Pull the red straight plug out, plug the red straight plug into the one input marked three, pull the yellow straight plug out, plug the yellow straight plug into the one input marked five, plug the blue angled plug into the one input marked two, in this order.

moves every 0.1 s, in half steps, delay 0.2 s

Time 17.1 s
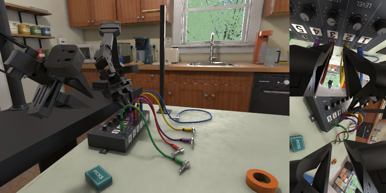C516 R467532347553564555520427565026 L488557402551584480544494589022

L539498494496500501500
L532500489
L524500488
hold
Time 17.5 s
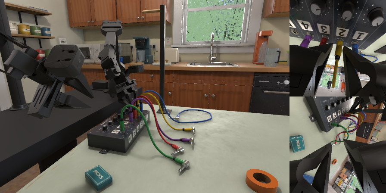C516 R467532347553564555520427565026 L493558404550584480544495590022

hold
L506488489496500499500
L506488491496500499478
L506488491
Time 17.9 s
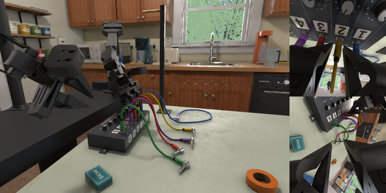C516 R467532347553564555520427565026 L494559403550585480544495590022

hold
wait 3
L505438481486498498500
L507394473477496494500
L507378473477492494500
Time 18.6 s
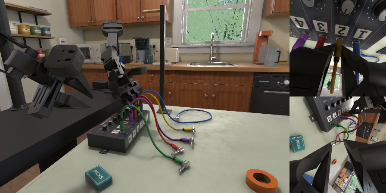C516 R467532347553564555520427565026 L495559403549585481544495590012

L507370473477488494500
L506376477481486495500
L505386483483488495500
L502396486484492497500
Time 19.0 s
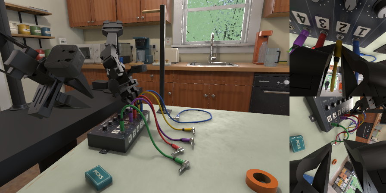C516 R467532347553564555520427565026 L494555403550585484538495592012

L502414490488496498500
hold
L499442492
hold
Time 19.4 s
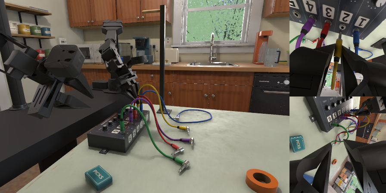C516 R467532347553564555520427565026 L495549403551585485535495593012

hold
L487450494491500494500
L473456493493500493500
L456470470495500493500
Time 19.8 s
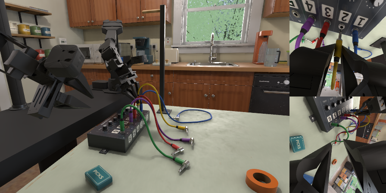C516 R467532347553564555520427566026 L495549404552585486535494594012

L447484440496502497500
L448494412498502498500
L456502401
L466498397
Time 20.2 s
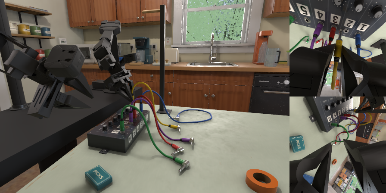C516 R467532347553564555520427566026 L488548397553583486535494594012

L479492397
L498490416496500497500
L514490440
L520488463
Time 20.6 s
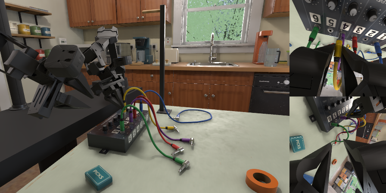C516 R467532347553564555520427566026 L484550383554583486535493593012

L522486477
L518484487
hold
hold
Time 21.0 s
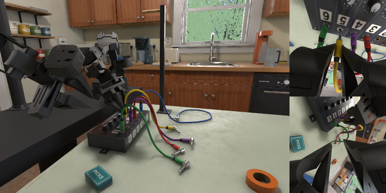C516 R467532347553564555520427566026 L486551379554583486535492593012

hold
hold
hold
hold
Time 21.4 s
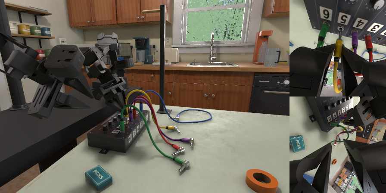C516 R467532347553564555520427566026 L487551378554583486535492593012

L503480492
L501480492
L502482490
L502486490
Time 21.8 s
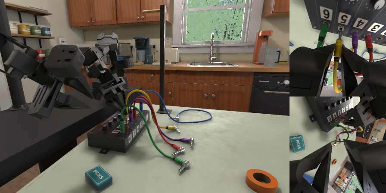C516 R467532347553564555520427566026 L487551378554583486535492593012

L503500494
L504514501500500498500
L504524503
L503530505502500498500
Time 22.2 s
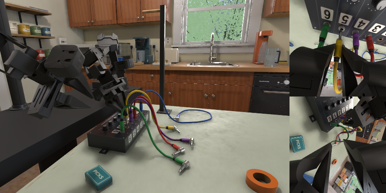C516 R467532347553564555520427566026 L487552378554583486535493593012

L502524502
hold
hold
hold
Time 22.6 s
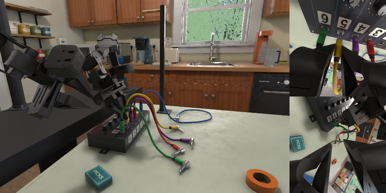C516 R467532347553564555520427566026 L487555378555583487535492593012

hold
L501532508506500503500
L499560516509498506500
L499580520511498506500
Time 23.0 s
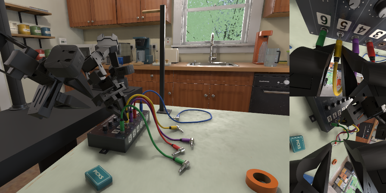C516 R467532347553564555520427566026 L487556378555583487535492593012

L498594524515498505500
L496592526
L496568522513498504500
L501524508504500503500
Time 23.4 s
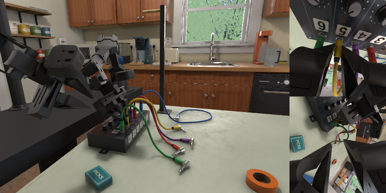C516 R467532347553564555520427566026 L487559378555583487535492593012

L505480495494500501500
L505470493492500501500
L505468493
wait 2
L505468493492500501511
hold
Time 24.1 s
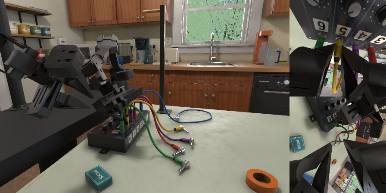C516 R467532347553564555520427566026 L487559378555582487535492593012

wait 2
L501454496492498499500
L492434499490498498500
L485416508488494498500
L473402514486486500500
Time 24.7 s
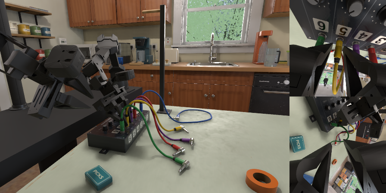C516 R467532347553564555520427566026 L487560378555583486535492593023

L473384526484476501500
L479374541483466503500
L498362560483454505500
L522352575481446507500
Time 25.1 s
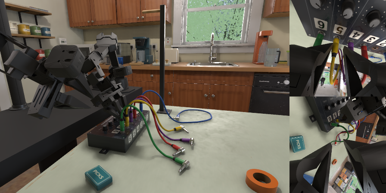C516 R467532347553564555520427566026 L484555382555583490527493596023

L545360585481440507500
L570370593481438507500
L585384595481438507500
L596402593481438505500
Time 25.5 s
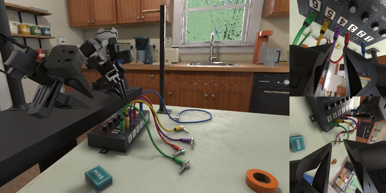C516 R467532347553564555520427566026 L486541393553585502499499600023

L605424590481438505500
L611448586481438505500
L615484576483438505500
L615522566487440506500
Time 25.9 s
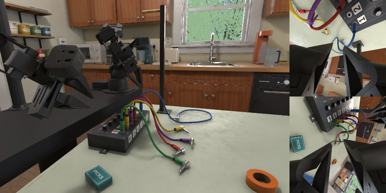C516 R467532347553564555520427566026 L501534406548587514466504594023

L609546553487444504500
L599564541487448504500
L586570529488454502500
L574564520488458502500
